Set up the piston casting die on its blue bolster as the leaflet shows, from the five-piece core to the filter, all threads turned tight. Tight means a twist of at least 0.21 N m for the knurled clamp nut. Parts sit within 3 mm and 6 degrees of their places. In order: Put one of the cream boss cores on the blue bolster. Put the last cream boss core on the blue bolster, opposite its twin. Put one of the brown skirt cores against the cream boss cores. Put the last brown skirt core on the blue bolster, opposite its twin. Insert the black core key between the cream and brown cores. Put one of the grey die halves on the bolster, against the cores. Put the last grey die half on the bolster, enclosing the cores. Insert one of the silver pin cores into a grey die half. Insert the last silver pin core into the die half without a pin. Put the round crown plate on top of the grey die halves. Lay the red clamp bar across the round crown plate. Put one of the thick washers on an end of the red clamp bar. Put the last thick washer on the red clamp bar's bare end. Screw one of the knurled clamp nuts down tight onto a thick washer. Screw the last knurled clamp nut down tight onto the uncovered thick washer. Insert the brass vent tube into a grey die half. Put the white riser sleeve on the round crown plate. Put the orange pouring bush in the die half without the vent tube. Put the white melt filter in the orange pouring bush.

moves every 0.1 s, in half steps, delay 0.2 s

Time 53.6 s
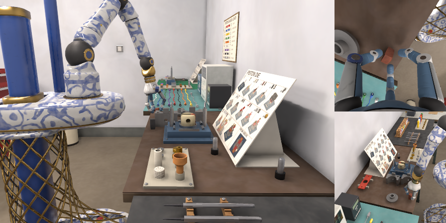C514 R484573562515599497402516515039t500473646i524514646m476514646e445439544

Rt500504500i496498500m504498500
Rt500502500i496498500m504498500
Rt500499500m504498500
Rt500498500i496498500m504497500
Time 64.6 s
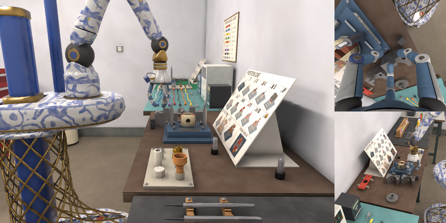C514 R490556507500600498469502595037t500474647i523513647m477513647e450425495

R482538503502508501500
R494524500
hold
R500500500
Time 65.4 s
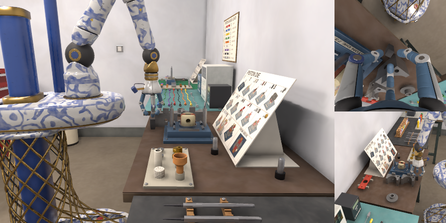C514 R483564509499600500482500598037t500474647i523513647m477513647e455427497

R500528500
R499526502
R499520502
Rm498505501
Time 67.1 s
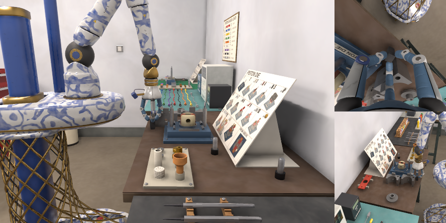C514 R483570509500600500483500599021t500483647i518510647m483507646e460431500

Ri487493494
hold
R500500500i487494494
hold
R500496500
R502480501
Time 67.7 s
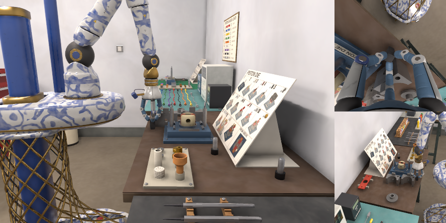C514 R483570509500600500483500598019t500484646i517509647m484506646e461431500

R506460500500502500500
R521446497500518500500
R539440494502536501500
R552450495500554503500
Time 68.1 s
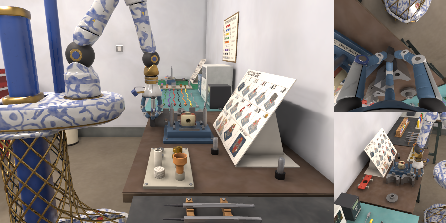C514 R484565509500600500484500599019t500484646i517510647m485506646e454427497

R558462495500564503500
R559470493499570502500
R557470489500572500500
R554470483500572500500
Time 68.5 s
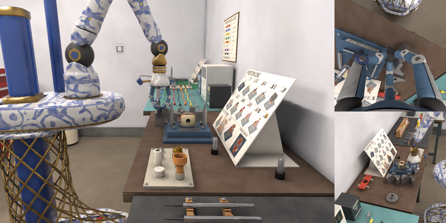C514 R495555508498600500525500597019t500484646i517510647m485506646e452426497

R552470479500570500500
R551470472500570500500
R546470468500570500500
R543470463502572501500
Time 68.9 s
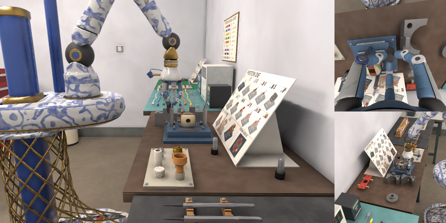C514 R506549504498600501570501571019t500484646i517510647m485506646e454427498

R540470460502570501500
R537470455501568498500
R535472454501566498500
R532486454500554500500
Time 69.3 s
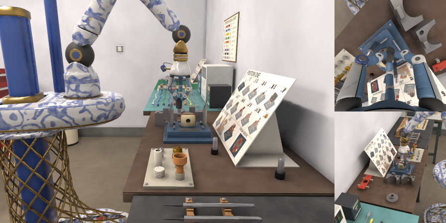C514 R515543496497600503596502527019t500484646i517510647m485506646e456428497

R530504460500536500500
R519522475498520499500i486495494
R508534488498508499500
R501524496
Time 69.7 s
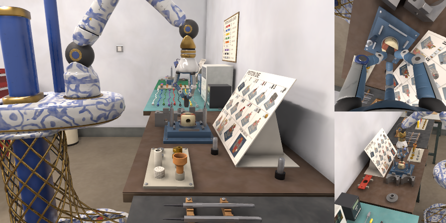C514 R522542487498600504600502492019t500484646i517510647m485506646e460430495

hold
R500500500
hold
hold
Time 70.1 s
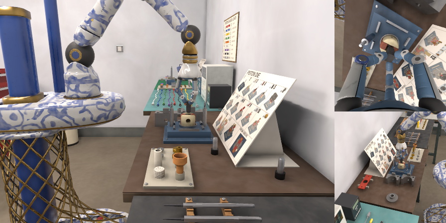C514 R522546487499600504600502490019t500484646i517510647m485506646e462432495

R497502500500502497500
R497504500500504494500
R497508500
R498510499
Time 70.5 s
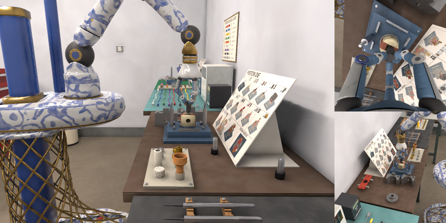C514 R522547487500600504599500490019t500484646i517510647m485506646e461431495

R500510500
R500508500
R500510500
R500510500
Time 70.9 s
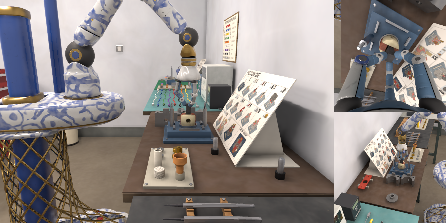C514 R522549487501600504599499489019t500484646i517510647m485506646e462432495

R500510500
R500510500
R500510500
R500510500
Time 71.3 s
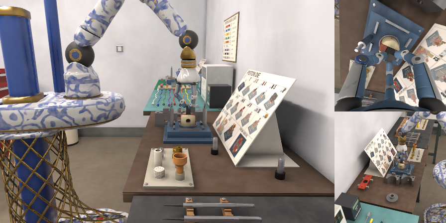C514 R522551487501600504599499489019t500484646i517510647m485506646e464433495

R500510500
R500510500
R500508500
R500508500
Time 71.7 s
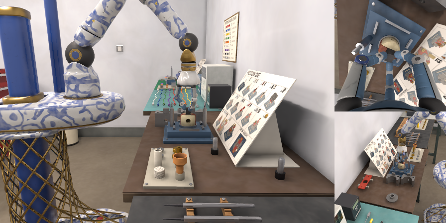C514 R522553487501600504599499489019t500484646i517510647m485506646e465434495

R500510500
R500510500
R500510500
R500508500
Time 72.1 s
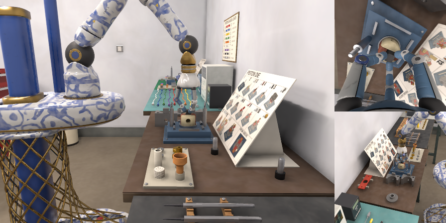C514 R522556487501600504599499489019t500484646i517510647m485506646e466435495

R500506500
hold
hold
R500500500
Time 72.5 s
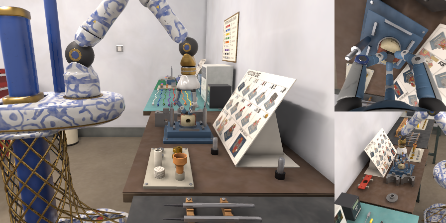C514 R522557487501600504599499489019t500484646i517510647m485506646e467436495

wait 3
Rt500504499i491496497m507498497
Rt500501500i498499500m501500500
Rt500499500i501500500m499500500
Rt500498500i501501500m499501500
Rt500498499i502501499m499501499
Rt500497500i502502500m498502500
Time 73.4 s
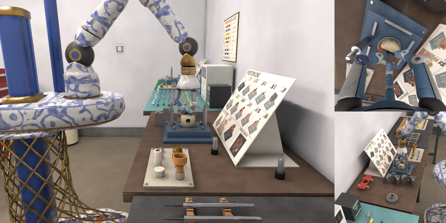C514 R522557487501600504599499489021t500483646i518511647m483507646e467435495

Rt500493500i505503500m495504500
Rt500493501m495505501
Rt500493501i504502500
Rt500495501i501500500m497503501
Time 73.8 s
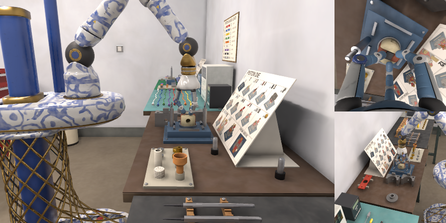C514 R522557487501600504599499489029t500478646i521513647m480509646e467435495

Rt500495501m498503501
hold
Rm498503501
hold
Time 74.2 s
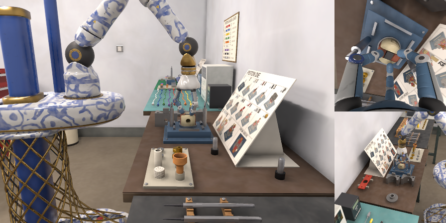C514 R522557487501600504599499489036t500473646i523513647m478512646e467435495

Rt500499501
R500496500t500493501i504502500m493504501
R500480500m493505500
R498464506500504500500t500496500m495502500
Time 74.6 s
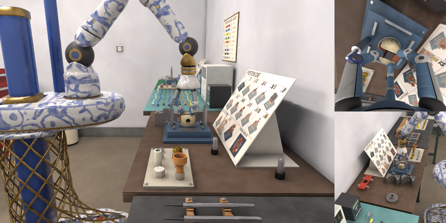C514 R522557487501600504599499489037t500472647i523513647m477514647e467435495

R496456520500512500500t500501499m500500499
R494466534500526500500
R492486549499546502500t500502500m501499500
R488502556499560502500t500501500m501499500
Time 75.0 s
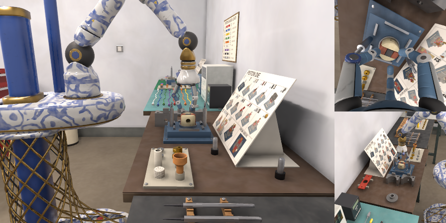C514 R521549489502600503598499483047t500467647i526515647m472517647e462432498

R487510558499568502500
R483512556499570502500
R475512553500570503500
R468512549502570501500
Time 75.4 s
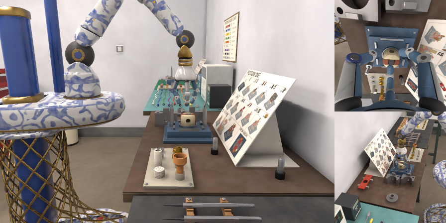C514 R519550501501600501582500442046t500469647i526515647m473516647e460431507

R462512541500570500500
R456512536499570502500
R451510532500570503500
R448512526502566501500
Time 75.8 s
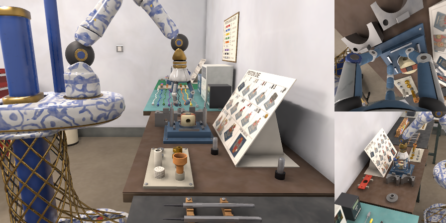C514 R512553510500600501543501410046t500469647i526515647m473516647e456431515

R448516523502554501500
R455522522500540500500
R473530513499522502500
R486530507
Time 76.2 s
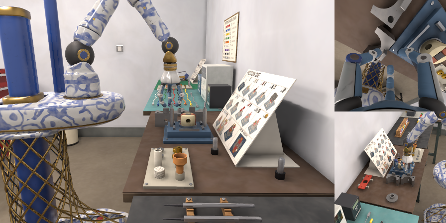C514 R501556516499600501500501400046t500469647i526515647m473516647e452429520

R496518502502502501500
hold
hold
R500500500
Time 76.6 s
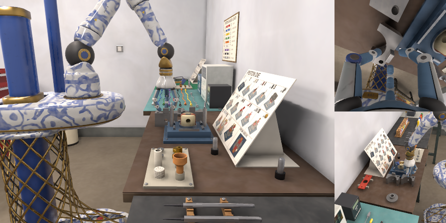C514 R498561517498600501493501400046t500469647i526515647m473516647e454431521

R500506500
R500516500
R500530500
R500546500
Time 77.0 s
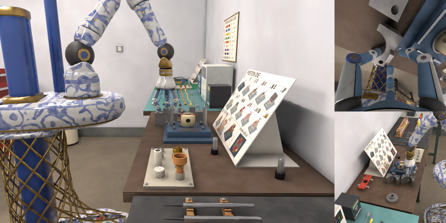C514 R498562517498600501493501400046t500469647i526515647m473516647e455432521

R500552500
R500544500
R500530500500498497500
hold
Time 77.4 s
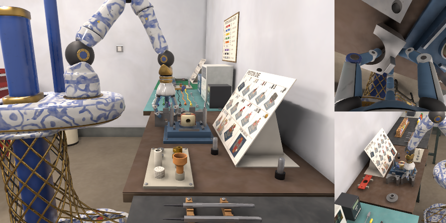C514 R498571518498600501493501400046t500469647i526515647m473516647e463437522

R500502500
hold
hold
Rt500505500i496497500m504498500
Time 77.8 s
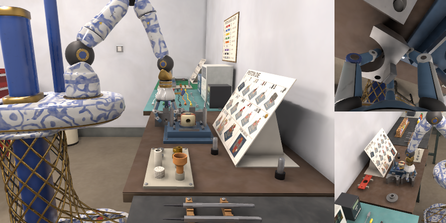C514 R498574518499600501494501400046t500469647i526515647m473516647e464438522

Ri495497500m504497500
Rt500505500i495497500m504497500
Rt500505500i495497500m504497500
Rt500505500i495497500m504498500
Rt500505500i495497500m504498500
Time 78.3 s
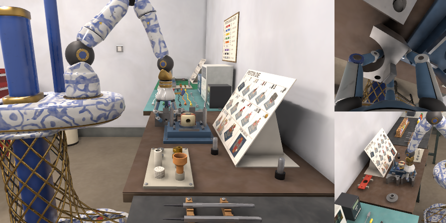C514 R498574518499600501494501400034t500475647i521512647m478513647e464438522

Rt500505500i494497499m505498500
Rt500503500i494496499m505497500
Rt500500499i494496499m500499500
Rt500505498i496496498m504497498
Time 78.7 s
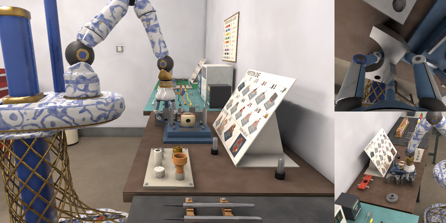C514 R498574518499600501494501400025t500479647i517511647m482511647e464438522

Rt500518492i482488488m519488489
Rt500528484i469481474m532481476
Rt500532479i467478469m533479471
Rt500531480i475480475m525480476
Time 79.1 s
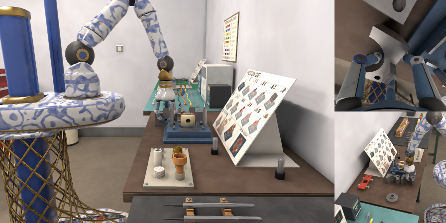C514 R498574518499600501494501400010t500482646i505509642m494509642e464438522

Ri475480476
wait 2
R500482500
R497472500
R489468506
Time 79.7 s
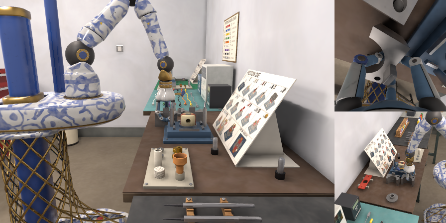C514 R498574518499600501494501400009t500483645i504508642m494508642e464438523

R477472514
R471472518
R473486516
R481504510
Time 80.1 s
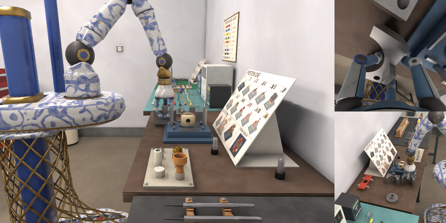C514 R495571519499600500494500400009t500482646i504508642m494508642e459435524

R492516503
R500506500
hold
hold
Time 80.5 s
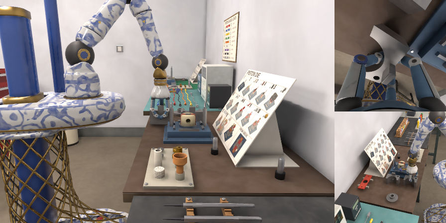C514 R492574521499600500494500400009t500482646i504508642m494508642e460437525

R497490500503500500500
hold
hold
R500500500t500514492i493490496m507491496
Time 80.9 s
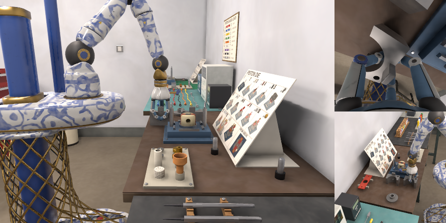C514 R492574521499600500494500400009t500482646i504508642m494508642e461437524

Rt500486499i515503504m485504504
Rt500488496
R499486502t500489496i516499502m485503503
Rt500490499i517496500m484502501
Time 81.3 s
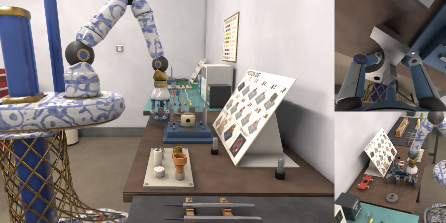C514 R492574521499600501494501400017t500476645i507510644m490510644e461437524

R500506500t500497503i517496499m486505501
Rt500500504i517497499m492505501
Rt500503502i517502500m499504500
Rt500502501i514508502m502501500
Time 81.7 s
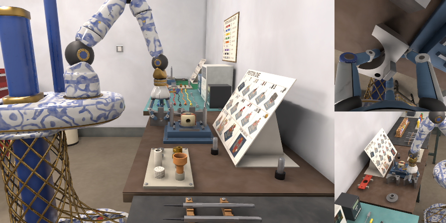C514 R492574521499600501494501400048t500466644i527511645m471514646e461437523

Ri506512503m502500500
Ri494510503
Ri488501501m501500500
R498496499t500492501i494497499m495503500
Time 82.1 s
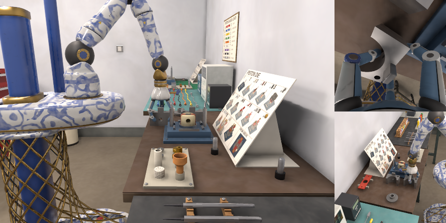C514 R492574521499600501494501400057t500469646i541520647m471516647e461437524

R498482499t500491501i500497498m494504500
R500464500
R500446500499492502500
R500438500496478502500
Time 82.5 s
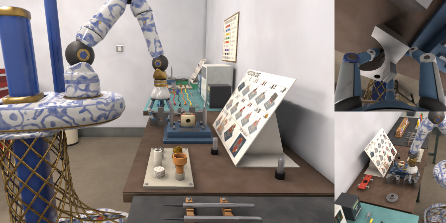C514 R492571521499600501494501400060t500462647i533519647m467519647e458434523

R500454500493456499500
R499478502493436499500
R499494502493428499500
R500496500493426499500
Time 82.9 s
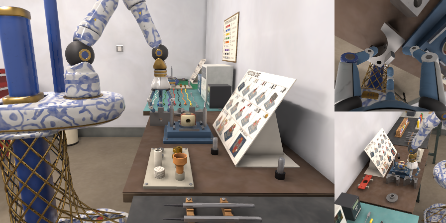C514 R492561521500600498517498401064t500460647i535520646m466520647e450429522

R498496499494424498500
R500494500495424496500
R498494499498426496500
R497496497498426496500
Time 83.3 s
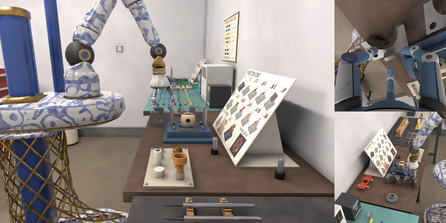C514 R492560521503600495566494425064t500460647i535520646m466520647e449428519

R498496496498426496500
R497498495498426496500
R498500493500426494500
R498500493500426494500
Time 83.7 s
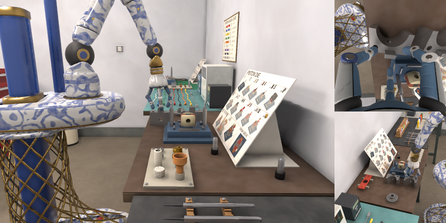C514 R492559520509600498595490471064t500460647i535520646m466520647e448426513

R500500494501424493500
R498500493502424491500
R499500492505424488500
R499502492508426488500
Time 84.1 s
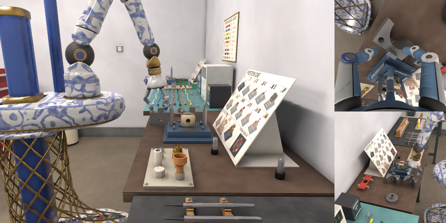C514 R492559519514599504596485525064t500460647i535520646m466520647e449425504

R499502492510426488500
R499502492515426489500
R499502492520424489500
R501502490523426488500
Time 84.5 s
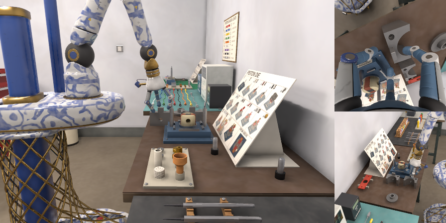C514 R491560518517597519567475570064t500460647i535520646m466520647e452427484

R504502490528432490500
R502504491528442492500
R502510489521460494500
R501516490511478496500
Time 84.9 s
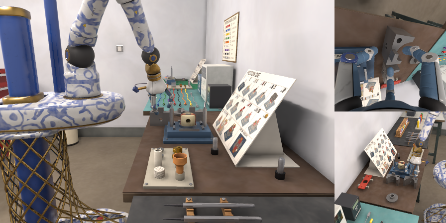C514 R492559517509591541522458588064t500460647i535520646m466520647e453441451

R498514496
R498506499502498501500
hold
hold
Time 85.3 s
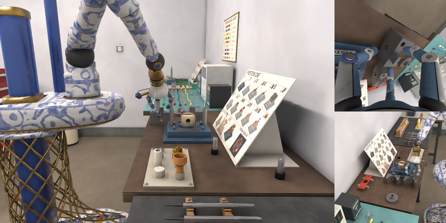C514 R492562516504587549507451587064t500460647i535520646m466520647e453448443

Rt500511500i510507500m489506500
Rt500515500i520512500m480511500
Rm481511500
Ri513508500m485508500
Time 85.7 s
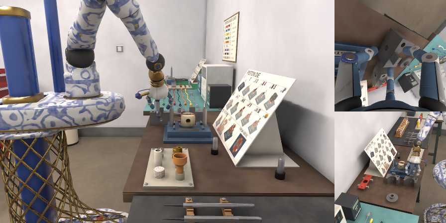C514 R492562515504587549508451587067t500466647i539523647m461523647e453448443

Ri509505500m490506500
Ri507504500m491505500
Ri507504500m492505499
Ri507504500m493504499
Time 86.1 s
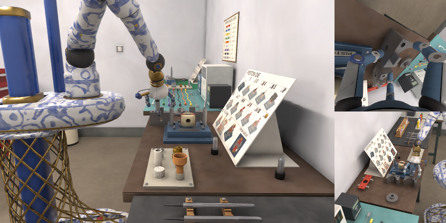C514 R492562515504587549508451587090t500475647i557533647m442534647e453448443

Ri506503500
Rm498501500
hold
hold
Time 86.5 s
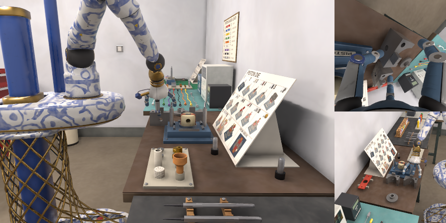C514 R492562515504587549508451587102t500475647i566538647m434538647e453448443

R502508507
R502520515
R504532522
R504536522
R504534520
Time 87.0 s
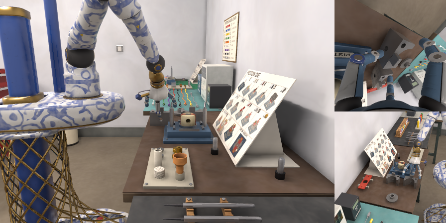C514 R492564518504587549508451587102t500475647i566538647m434538647e458450445

R502528513
R500516506
hold
hold
